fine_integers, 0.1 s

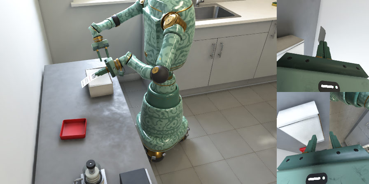R 432 -51 922, -17 52 -84, -99 -9 14, 43. L 512 197 955, 94 3 -34, 34 0 94, 0. Base. Camera 597 1444 1705, -21 -78 -58, -97 26 0
43212,-5140,92173,-20065,19125,7286,4296,51208,19677,95491,14511,14785,10494,16,0,0,0

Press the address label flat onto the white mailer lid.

46861,-6122,91481,-19197,18455,7096,2799,49918,15895,94841,14511,14791,10516,0,-7,1,2
